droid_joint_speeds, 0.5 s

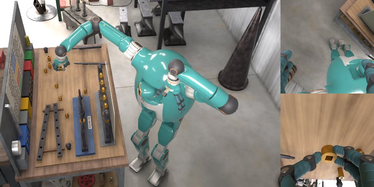R joints -44 97 38 97 -101 84 -151, 246 -678 936, -17 -34 -92, 89 -45 0, 19, tips 0 -17 144, 12 19 145, -12 20 146. L joints 133 80 -66 112 -42 113 -15, 276 208 1276, 0 0 -100, 0 -100 0, 126, tips 0 75 145, 12 -74 147, -12 -74 147. Torso joints 472. Base. Camera 1212 689 2446, -55 -39 -73, -63 78 6

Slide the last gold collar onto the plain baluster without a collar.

[0.01, 0.02, 0.00, -0.01, 0.03, 0.03, 0.06, 0.97, 0.000, 0.000, 0.000, 0.000, 0.000, 0.000, 0.000, 0.001, 0.000, 0.00, 0.00, 0.00, 0.00, 0.00, 0.00, 0.00, 0.00, 0.000, 0.000, 0.000, 0.000, 0.000, 0.000, 0.000, 0.000, 0.000, 0.000, 0.000, 0.000, 0.000]
